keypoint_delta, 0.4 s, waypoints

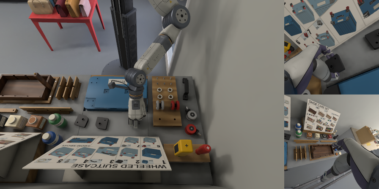R -431 258 570, 0 100 0, -63 0 -78, 96, tips 15 -12 123, 21 106 124, 4 106 125, -13 107 122, -28 104 102. L -33 681 246, 0 100 -1, -4 1 100, 53, tips 15 -12 124, 24 -80 125, 7 -80 125, -10 -41 58, -21 -40 53. Base. Camera 723, 1 87 49, 100 -1 0

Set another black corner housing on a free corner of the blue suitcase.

R500500501 L514469587501501485498501514t501478497i499512498m500512497r499497498l500499498 B500500500
